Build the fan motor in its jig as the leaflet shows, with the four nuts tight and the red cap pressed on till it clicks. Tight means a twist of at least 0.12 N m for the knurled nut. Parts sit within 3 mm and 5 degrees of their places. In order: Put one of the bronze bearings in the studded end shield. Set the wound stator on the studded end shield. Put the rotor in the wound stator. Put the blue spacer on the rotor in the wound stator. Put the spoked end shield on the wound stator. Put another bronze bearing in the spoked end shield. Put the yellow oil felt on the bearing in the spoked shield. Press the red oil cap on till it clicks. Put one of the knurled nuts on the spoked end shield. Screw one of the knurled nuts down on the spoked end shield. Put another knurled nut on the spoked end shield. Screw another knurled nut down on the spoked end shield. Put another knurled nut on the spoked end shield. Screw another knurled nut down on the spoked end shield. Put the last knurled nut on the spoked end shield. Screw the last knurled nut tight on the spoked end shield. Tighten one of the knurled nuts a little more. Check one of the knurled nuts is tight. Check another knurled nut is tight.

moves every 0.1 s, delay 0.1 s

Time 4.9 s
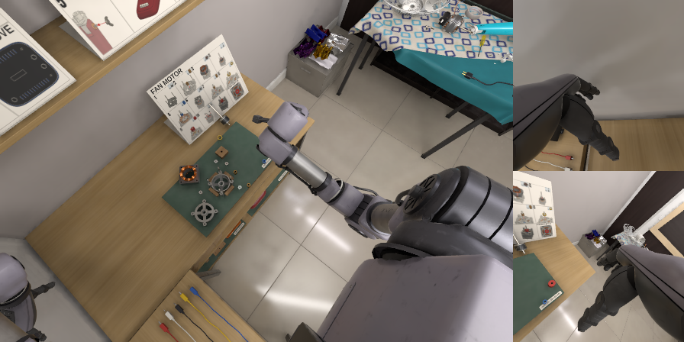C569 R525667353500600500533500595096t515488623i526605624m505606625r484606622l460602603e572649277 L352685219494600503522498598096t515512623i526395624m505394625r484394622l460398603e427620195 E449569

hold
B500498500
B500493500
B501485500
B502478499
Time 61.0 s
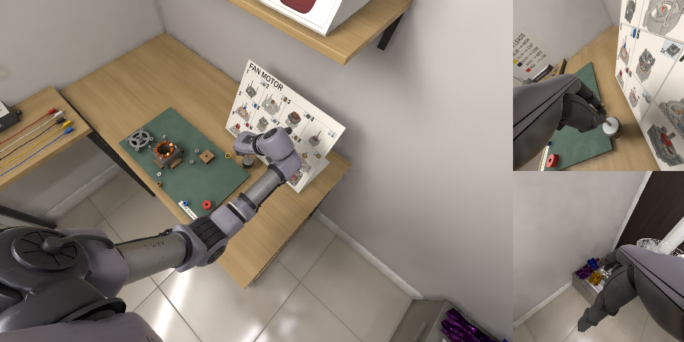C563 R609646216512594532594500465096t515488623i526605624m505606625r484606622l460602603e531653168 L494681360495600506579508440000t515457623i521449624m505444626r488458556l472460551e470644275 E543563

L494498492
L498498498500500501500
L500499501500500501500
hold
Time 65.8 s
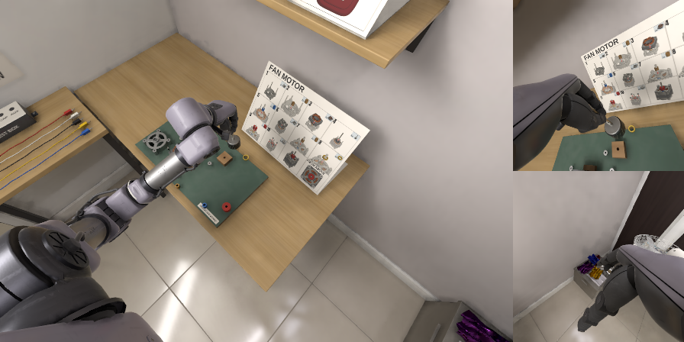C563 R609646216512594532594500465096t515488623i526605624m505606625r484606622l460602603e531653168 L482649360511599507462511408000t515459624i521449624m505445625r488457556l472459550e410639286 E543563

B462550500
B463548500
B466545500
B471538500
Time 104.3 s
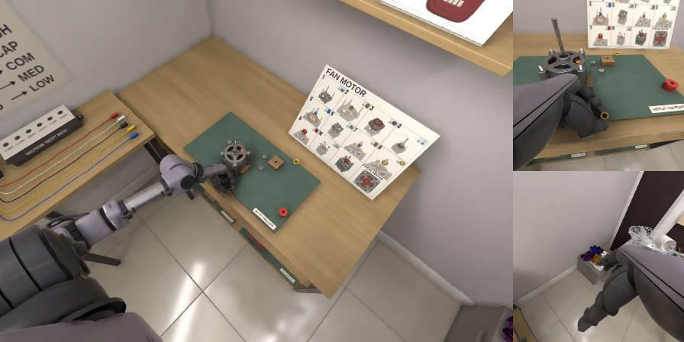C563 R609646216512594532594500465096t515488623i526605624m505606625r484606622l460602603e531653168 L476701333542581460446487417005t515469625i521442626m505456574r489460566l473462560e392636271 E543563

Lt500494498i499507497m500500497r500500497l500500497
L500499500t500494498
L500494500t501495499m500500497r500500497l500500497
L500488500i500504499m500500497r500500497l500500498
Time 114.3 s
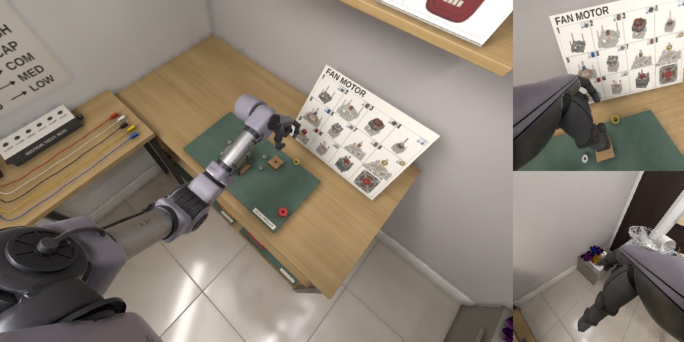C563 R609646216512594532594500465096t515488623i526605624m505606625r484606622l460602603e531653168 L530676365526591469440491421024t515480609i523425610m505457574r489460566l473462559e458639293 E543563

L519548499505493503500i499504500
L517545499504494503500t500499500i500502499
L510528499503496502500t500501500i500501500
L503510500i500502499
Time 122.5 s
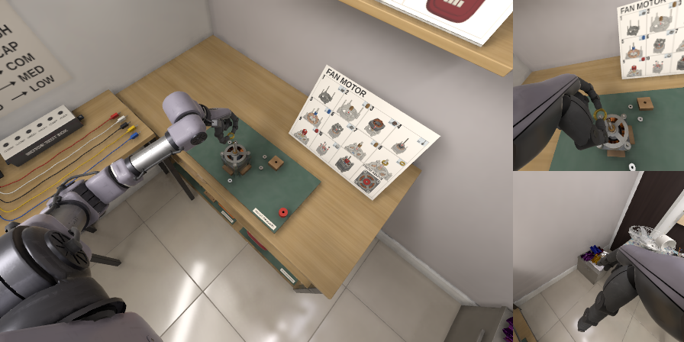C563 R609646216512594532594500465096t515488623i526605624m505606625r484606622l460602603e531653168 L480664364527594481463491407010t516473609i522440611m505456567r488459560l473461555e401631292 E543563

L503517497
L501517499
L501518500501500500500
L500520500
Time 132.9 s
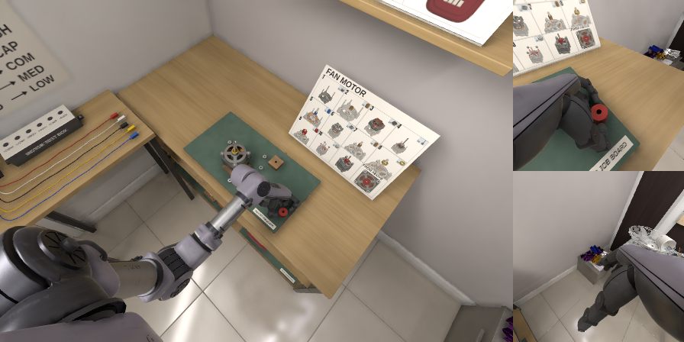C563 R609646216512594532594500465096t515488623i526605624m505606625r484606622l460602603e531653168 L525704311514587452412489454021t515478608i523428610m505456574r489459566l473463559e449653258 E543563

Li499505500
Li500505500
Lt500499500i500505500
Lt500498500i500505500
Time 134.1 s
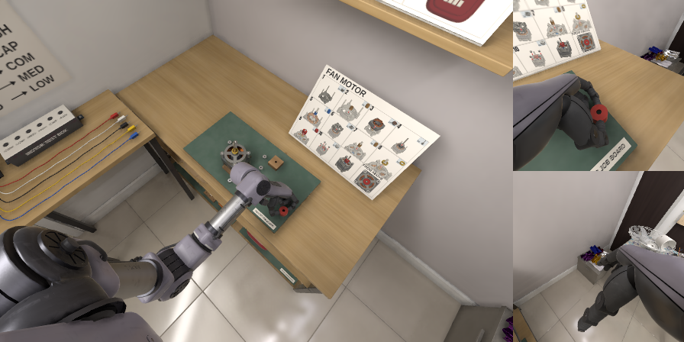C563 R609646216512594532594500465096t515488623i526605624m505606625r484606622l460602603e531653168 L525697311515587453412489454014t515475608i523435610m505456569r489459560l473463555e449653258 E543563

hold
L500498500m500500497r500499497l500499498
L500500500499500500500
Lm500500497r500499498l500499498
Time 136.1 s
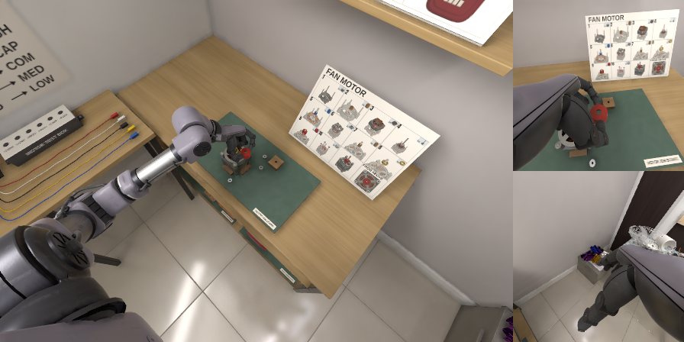C563 R609646216511594532594500465096t515488623i526605624m505606625r484606622l460602603e532653168 L489664352538586467451489414015t515475608i523435610m505455563r488457556l472461551e399631290 E543563

L466501538500488500500
L473500529501491500500
L488500514
hold
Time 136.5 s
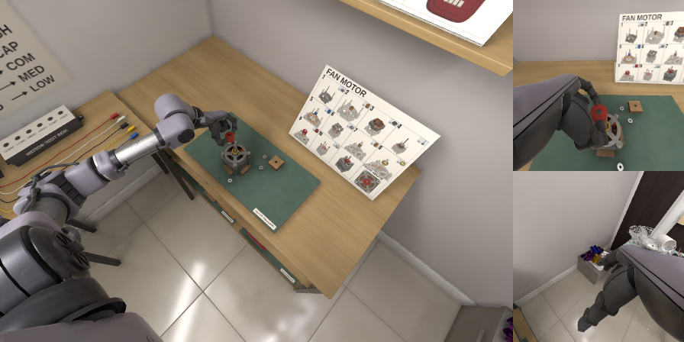C563 R609646216511594532594500465096t515488623i526605624m505606625r484606622l460602603e532653168 L478664364542587472462489408015t515475608i523435610m505455563r488457556l472461551e391621295 E543563

L501501499
hold
L502502498
L508506494
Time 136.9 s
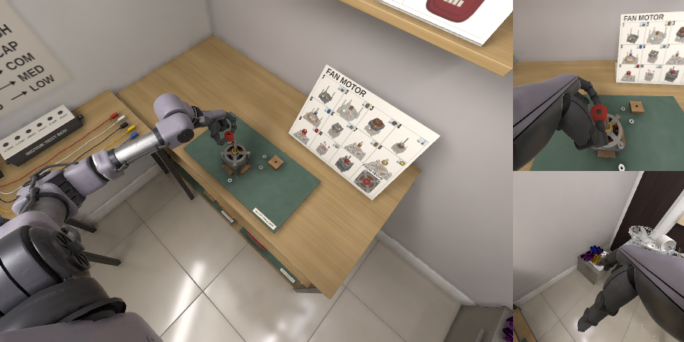C563 R609646216512594532594500465096t515488623i526605624m505606625r484606622l460602603e531653168 L478664364542587473462489408015t515475608i523435610m505455563r488457556l472461551e391621295 E543563

L510509492
L507511494
L503511498
L501511500
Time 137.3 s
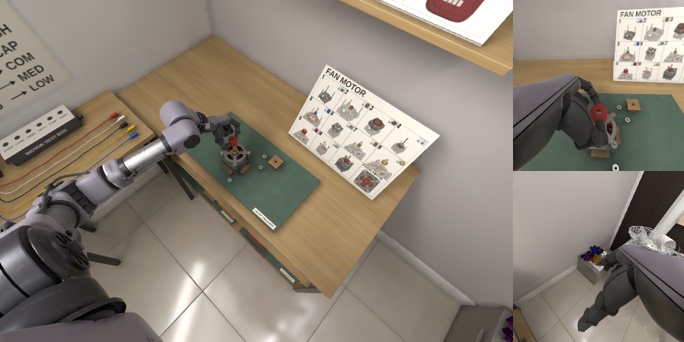C563 R609646216512594532594500465096t515488623i526605624m505606625r484606622l460602603e531653168 L481668361542587473462489408015t515475608i523435610m505455563r488457556l472461551e395627292 E543563

L500508500
L500504500
hold
hold
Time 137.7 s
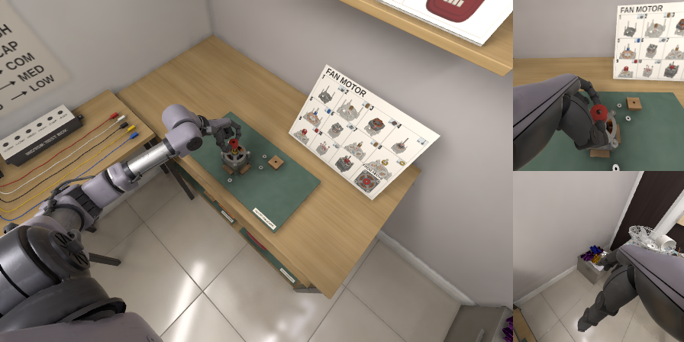C563 R609646216512594532594500465096t515488623i526605624m505606625r484606622l460602603e531653168 L482671361542587473462489408015t515475608i523435610m505455563r488457556l472461551e397630290 E543563

hold
L499500501
L499501502
L499503502
L500504501
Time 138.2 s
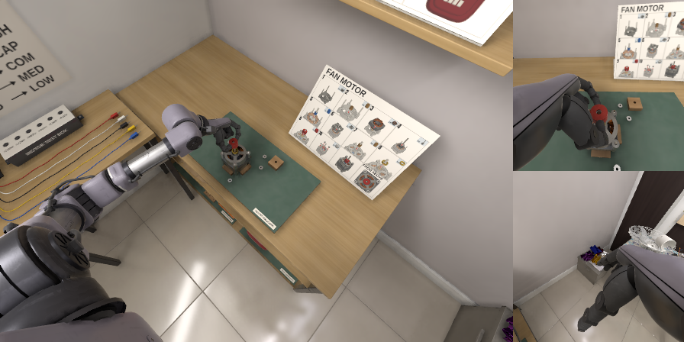C563 R609646216512594532594500465096t515488623i526605624m505606625r484606622l460602603e531653168 L481672362542587473462489408015t515475608i523435610m505455563r488457556l472461551e397630290 E543563

L500504500
L500504500
L500503500
Lt502496499i500506497l500499500
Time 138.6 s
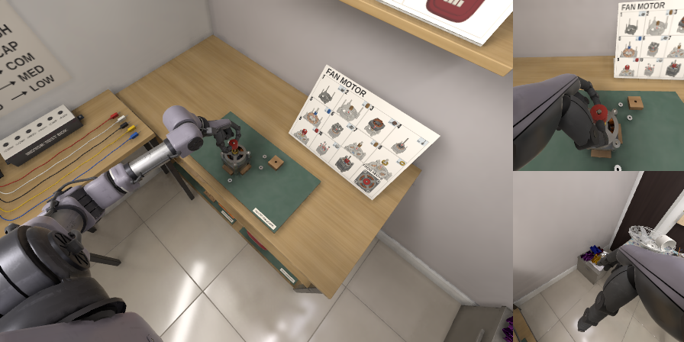C563 R609646216512594532594500465096t515488623i526605624m505606625r484606622l460602603e531653168 L481673362542587473462489408015t515475608i523435610m505455563r488457556l472461551e398631290 E543563

hold
hold
L500506500
L501513500
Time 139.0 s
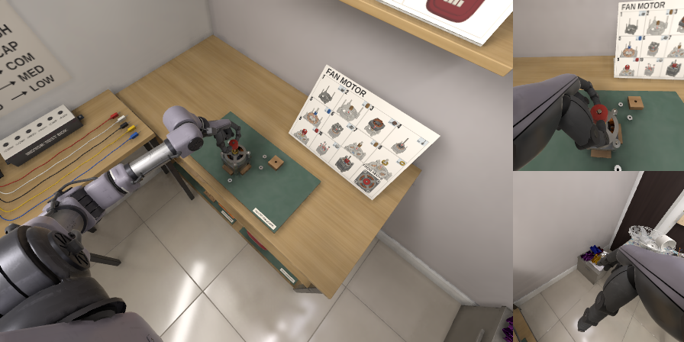C563 R609646216512594532594500465096t515488623i526605624m505606625r484606622l460602603e531653168 L481674362542587473462489408015t516475608i523435610m505455563r488457556l472460551e398631290 E543563

L501516499
L500516499
L500513500
L500510500
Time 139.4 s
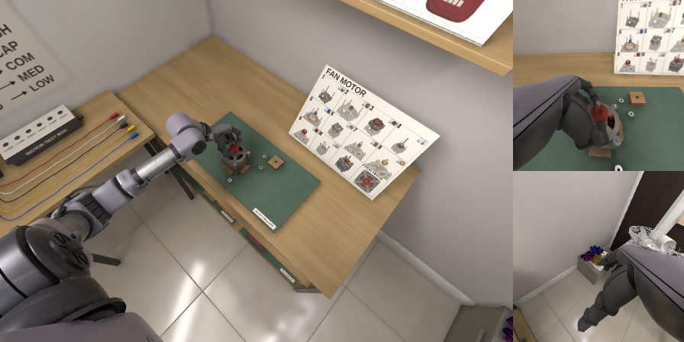C563 R609646216512594532594500465096t515488623i526605624m505606625r484606622l460602603e531653168 L482681362542587472462489408015t516475608i523435610m505455563r488457556l472460551e402635287 E543563

L500509500
L500509500
hold
L500501500
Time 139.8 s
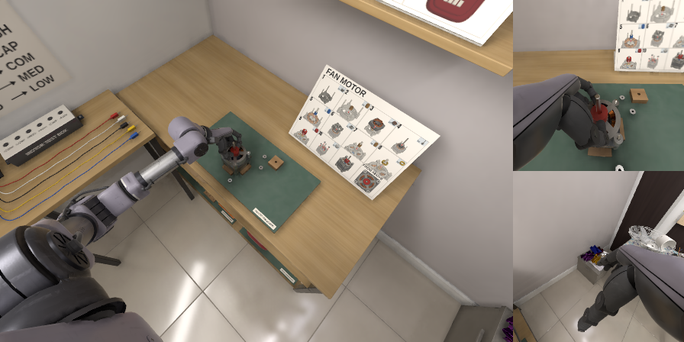C563 R609646216512594532594500465096t515488623i526605624m505606625r484606622l460602603e531653168 L482684362542587472462489408015t516475608i523435609m505455563r488457556l472460551e403636286 E543563

hold
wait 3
L500501500
L500502500
L500503500t500496499i500505498
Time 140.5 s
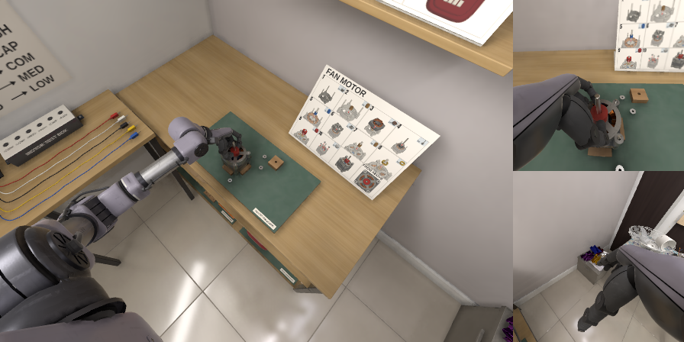C563 R609646216512594532594500465096t515488623i526605624m505606625r484606622l460602603e531653168 L482684362542587473462489408015t516475608i523435609m505455563r488457556l472460551e403636286 E543563

L500504500
L500505500
L499505500t500495499i500506498
L499506499t500494499
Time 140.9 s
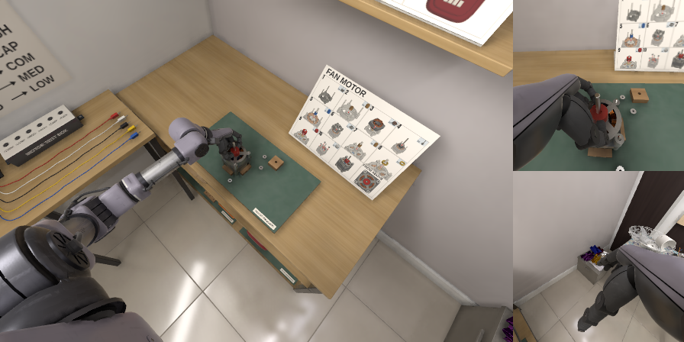C563 R609646216512594532594500465096t515488623i526605624m505606625r484606622l460602603e531653168 L482685362542587473462490408015t516475608i523435609m505455563r488457556l472460551e404636286 E543563

Lt499493498i499507497
hold
L499503499
L499501499
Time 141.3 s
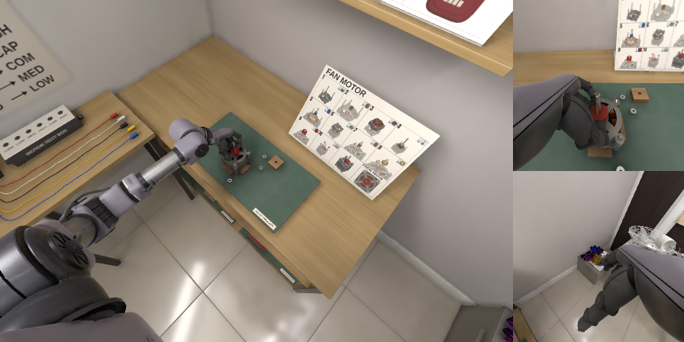C563 R609646216512594532594500465096t515488623i526605624m505606625r484606622l460602603e531653168 L482686362542587473462490408015t516475608i523436609m505455563r488457556l472460551e404637286 E543563

L500499499t500492498i500508497
L500498500
hold
Lt500493498
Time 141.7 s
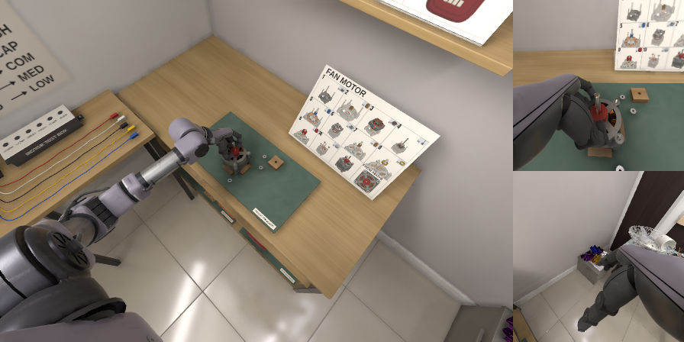C563 R609646216512594532594500465096t515488623i526605624m505606625r484606622l460602603e531653168 L482685362542587473462489408015t515475608i523435609m505455563r488457556l472460551e404636286 E543563

Lt501494498i500507497
Lt501495498
Li500506498
L499498500
L499497500t501496499i500505498
L500496500
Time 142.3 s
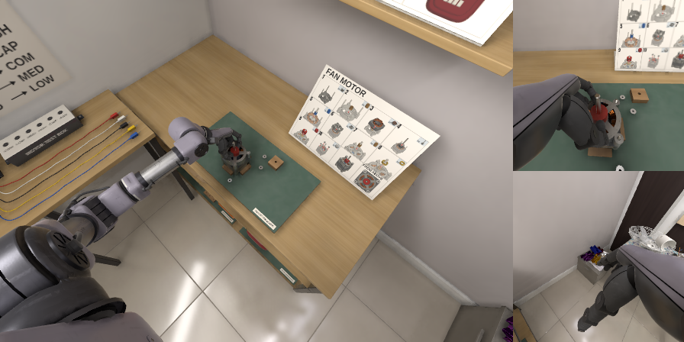C563 R609646216512594532594500465096t515488623i526605624m505606625r484606622l460602603e531653168 L481684362542587473462489408015t515475608i523435610m505455563r488457556l472460551e403636286 E543563

L500497500t500496499
L500498500t500497499
Li500504498
Lm500500501r500500501
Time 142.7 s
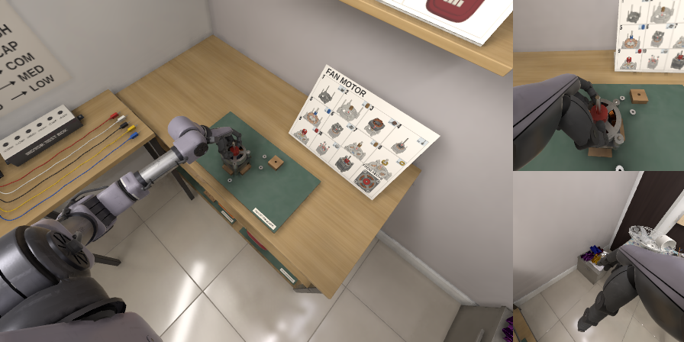C563 R609646216512594532594500465096t515488623i526605624m505606625r484606622l460602603e531653168 L482683362542587473462489408015t515475609i523435610m505455563r488457556l472460551e403636286 E543563

Ll500501501
Lt501496498
L500501500i500505498
L500503500l500500499
L500504500t501495498m500500499r500500499l500499499
L500503500i500506498
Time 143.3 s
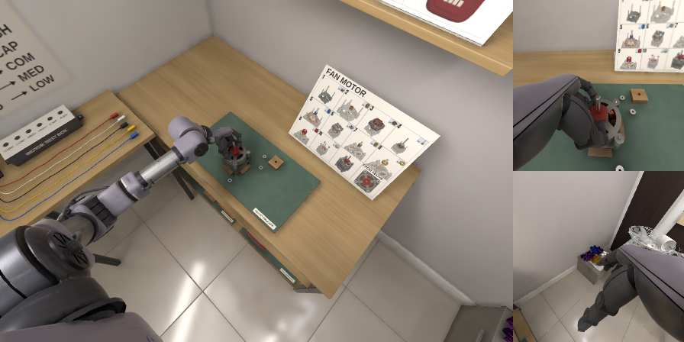C563 R609646216512594532594500465096t515488623i526605624m505606625r484606622l460602603e531653168 L482684362542587473462489408015t515475608i523435609m505455564r488457557l472461552e403636286 E543563

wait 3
Lt501496499i500504499
Lt500499500i500502500
Lt500501500i500499500
hold
Lt500501500
Lt500501500i500499500
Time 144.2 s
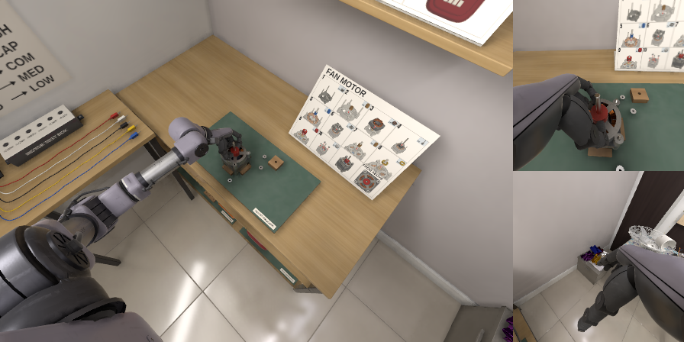C563 R609646216512594532594500465096t515488623i526605624m505606625r484606622l460602603e531653168 L482685362542587473462489408017t515476609i523433610m505455563r488457556l472460551e404636286 E543563

Lt500504500i500497500
Lt500507500i501492499m500501503r500501503l500501502
Lt500504500i500494500m500500506r500502506l500501504
Lt500501500m500500506r500502507l500501504
Lm500500506r500501506l500501505
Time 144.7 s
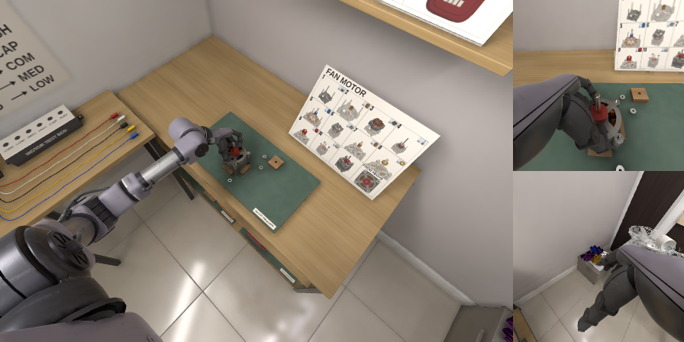C563 R609646216512594532594500465096t515488623i526605624m505606625r484606622l460602603e531653168 L482685362542587473462489408026t515482609i523426610m505455568r489459561l473461554e404636286 E543563

Lm500501505l500501504
Lm500501504r500500502l500501504
Ll500501502
Lr500500501
Lm500500501
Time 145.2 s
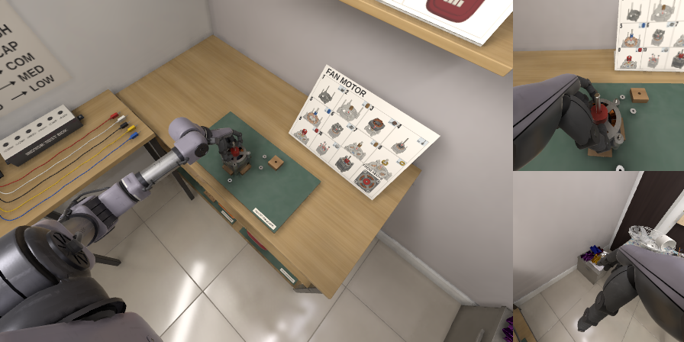C563 R609646216512594532594500465096t515488623i526605624m505606625r484606622l460602603e531653168 L482685362542587473462489408025t515481609i523426610m505457573r489460565l473462559e404636286 E543563

L500496500
L500490500
L500484500
L500481500
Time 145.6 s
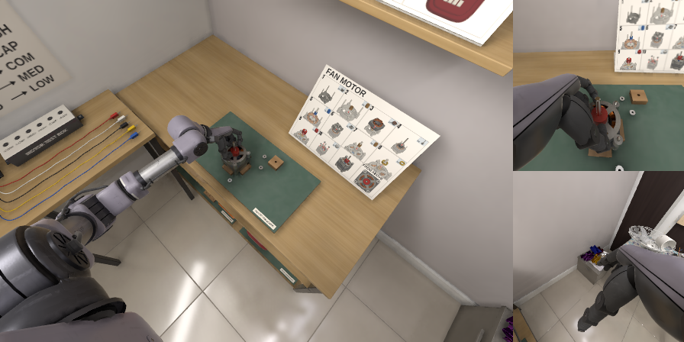C563 R609646216512594532594500465096t515488623i526605624m505606625r484606622l460602603e531653168 L482681362542587473462489408025t515481609i523426610m505457574r489460566l473462559e402635287 E543563

L500487500
hold
hold
hold
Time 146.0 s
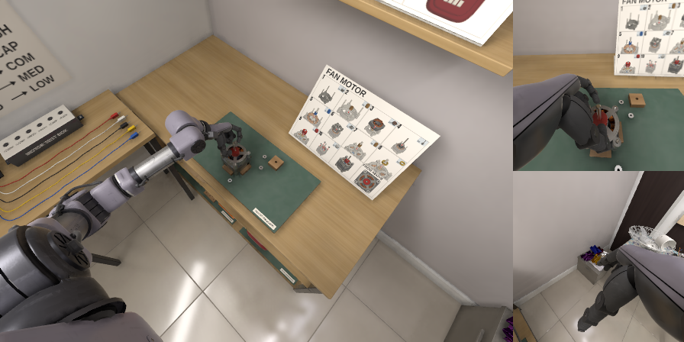C563 R609646216512594532594500465096t515488623i526605624m505606625r484606622l460602603e531653168 L482678362542587473462489408025t515481609i523426610m505457574r489460566l473462559e400633288 E543563

hold
Lt500501503i500497505
Lt500509511i501487513
Lt500521515i502476515
Lt500526511i502477509
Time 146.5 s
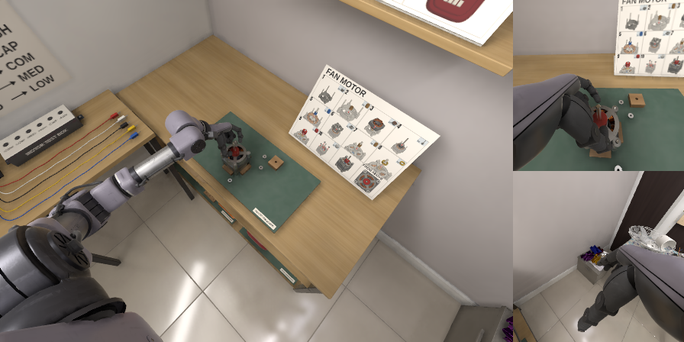C563 R609646216512594532594500465096t515488623i526605624m505606625r484606622l460602603e531653168 L482678362542587473462489408042t515491620i524411624m505457574r489460566l473462559e400633288 E543563

Lt500521503i501484501
hold
Lt500505499
hold
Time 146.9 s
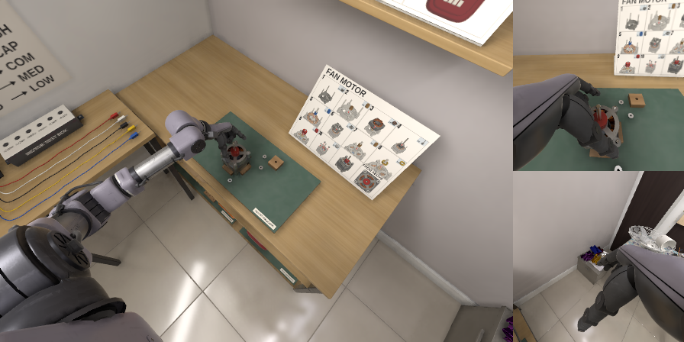C563 R609646216512594532594500465096t515488623i526605624m505606625r484606622l460602603e531653168 L482678362542587473462489408070t515512623i526397625m505457574r489460566l473462559e400633288 E543563

hold
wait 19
L497484512502500503500t500494501i500501500
L494468525504500506500t500490501i499504500
L496464530505499507500t500488501i499507500
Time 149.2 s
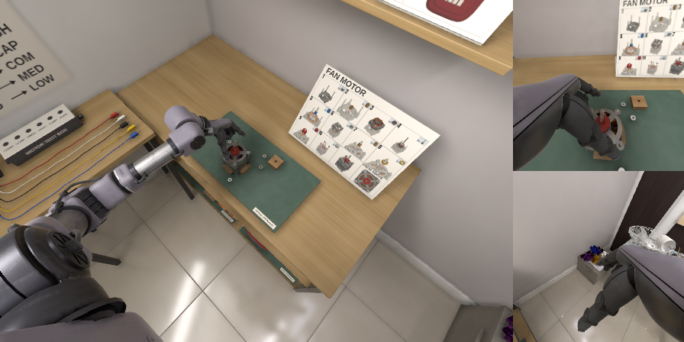C563 R609646215512594532594500465096t515488623i526605624m505606625r484606622l460602603e531653168 L480671367538589475462490408063t515507624i525402627m505457574r489460566l473462559e400630293 E543563

L502469527504499507500t500489500i499507499
L514477522504500508500t500489500
L526485519505500508500t500489500i499505499
L538493515505500507500t500489500i499507499
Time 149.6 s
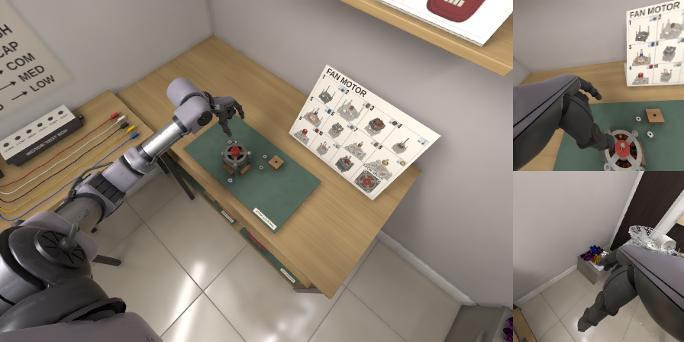C563 R609646216512594532594500465096t515488623i526605624m505606625r484606622l460602603e531653168 L483661377529594481464492407047t515494624i524409626m505457574r489460566l473462559e408630299 E543563

L544500511505500507500t500489500i499509500
L542508505505500508500t500489500i499510500
L535515499505500508500t500491500i499511500
L526525492505500508500t500493500i499511500
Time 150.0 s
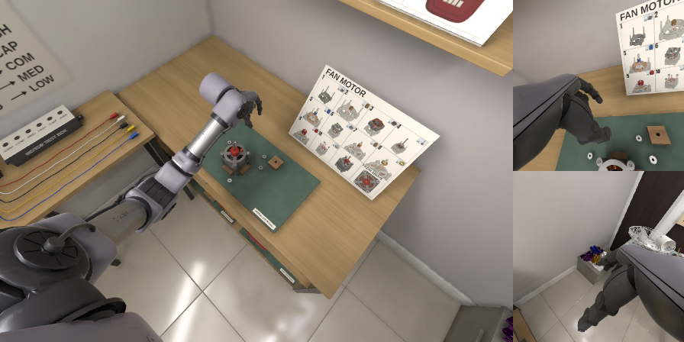C563 R609646216512594532594500465096t515488623i526605624m505606625r484606622l460602603e531653168 L501663381518598488465495407025t515480624i523422626m505457574r489460566l473462559e443639298 E543563

L519533486506500508500t500494500i499511500
L512539481506500508500t501500500i500503500
L508543478505500507500t501490498i499512497m500500498r500500498l500500498
L507544478505500507500t500500501i500502500m500499500r500500501l500500501
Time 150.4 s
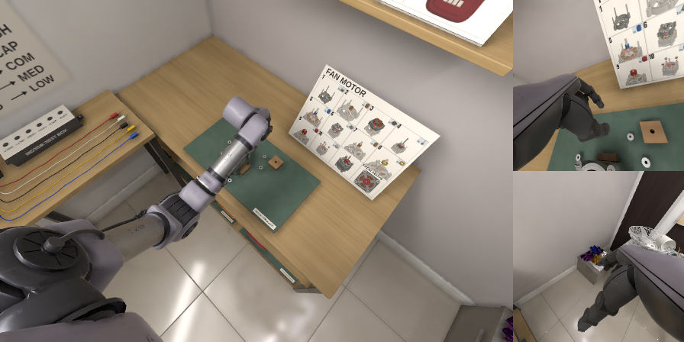C563 R609646216512594532594500465096t515488623i526605624m505606625r484606622l460602603e531653168 L507679374507600496465498406015t516474624i522432625m505457574r489460565l473462559e453644286 E543563

L506541480505500507500t499500500i500501500m500500501r500500501l500500501
L504525487t500491498i499509498m500500499r500500499l500500499
L502509495t500499500i500499501m500501500r500501500l500500499
Lt501494499i500504499m500500499r500500499
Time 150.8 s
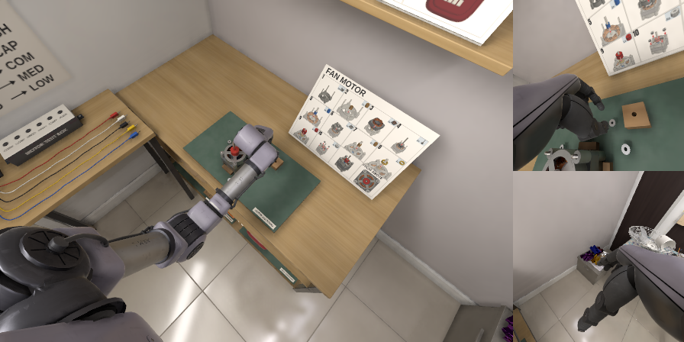C563 R609646216512594532594500465096t515488623i526605624m505606625r484606622l460602603e531653168 L509690369500600500465500406005t515468623i522440624m505456573r489460565l473462558e456647278 E543563

Lt500505501i501494501m500500501r500500501l500500501
L499501500i500497501
L498509499
L498518499
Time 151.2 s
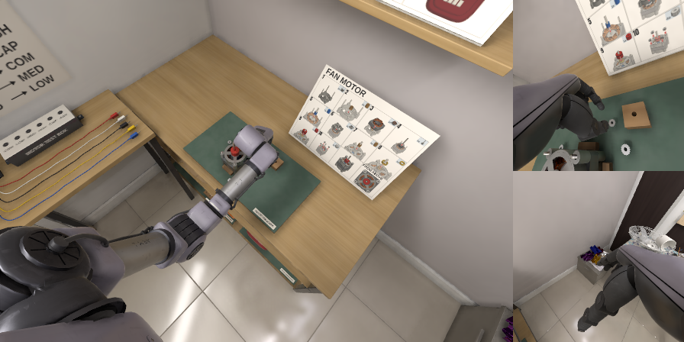C563 R609646216512594532594500465096t515488623i526605624m505606625r484606622l460602603e531653168 L508692369500600500465500406012t515472624i522434626m505457574r489460566l473462559e456647278 E543563

L499519499
L500515499
L500512500
L499511500
